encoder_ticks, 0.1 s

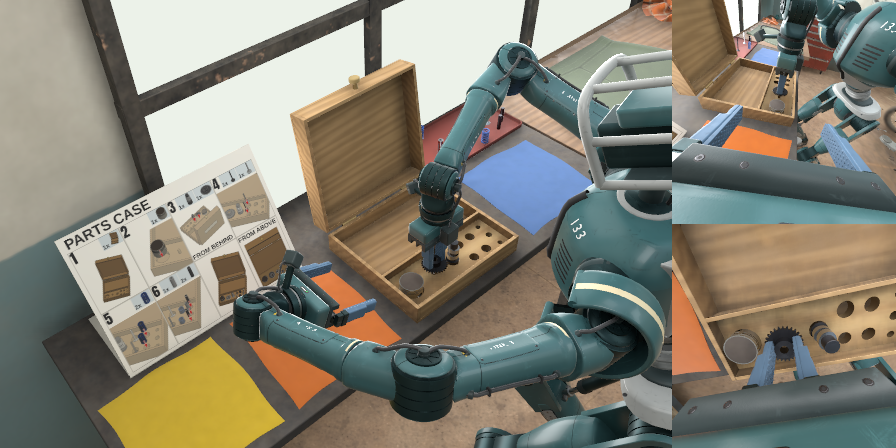R joints 115 10 -110 102 -67 72 -73, 379 20 871, -1 -1 -100, -39 -92 1, 25. L joints 110 50 -124 66 -5 99 -105, 469 245 981, -38 -85 -37, -91 41 0, 110. Torso joints 268. Base. Camera 99 956 1907, 34 -63 -69, -90 -43 -5
3356,2158,802,3204,1284,2868,1217,25,3303,2616,642,2796,1992,3171,854,110,268,0,0,2048

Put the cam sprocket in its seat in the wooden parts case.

3354,2158,800,3205,1281,2865,1218,14,3303,2616,642,2796,1992,3171,853,110,268,0,0,2048
